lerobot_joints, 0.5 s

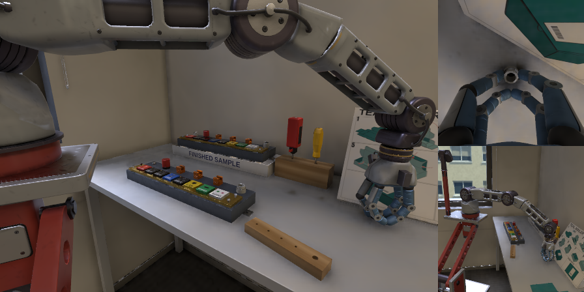R joints 104 82 40 0 58 17, 42 -743 19, 1 0 -100, -52 -86 0, 21, tips 18 -18 147, 18 19 147, -18 6 143, -18 -6 143. Torso joints 513. Camera -221 -188 324, 88 -39 -25, -41 -91 -1
{"j1.pos": 103.8, "j2.pos": 81.6, "j3.pos": 40.4, "j4.pos": 0.4, "j5.pos": 58.1, "j6.pos": 17.2, "grip.pos": 16, "thumb_x.pos": 18.3, "thumb_y.pos": -17.8, "thumb_z.pos": 146.7, "index_x.pos": 18.4, "index_y.pos": 18.8, "index_z.pos": 146.9, "middle_x.pos": -18.4, "middle_y.pos": 6.3, "middle_z.pos": 142.7, "ring_x.pos": -18.4, "ring_y.pos": -6.1, "ring_z.pos": 142.9, "t1.pos": 512.9}

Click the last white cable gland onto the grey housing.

{"j1.pos": 100.7, "j2.pos": 66.5, "j3.pos": 63.4, "j4.pos": 0.1, "j5.pos": 50.0, "j6.pos": 7.7, "grip.pos": 5, "thumb_x.pos": 18.3, "thumb_y.pos": -6.0, "thumb_z.pos": 142.3, "index_x.pos": 18.4, "index_y.pos": 0.8, "index_z.pos": 139.9, "middle_x.pos": -18.4, "middle_y.pos": 1.2, "middle_z.pos": 140.4, "ring_x.pos": -18.4, "ring_y.pos": -0.6, "ring_z.pos": 140.3, "t1.pos": 513.0}
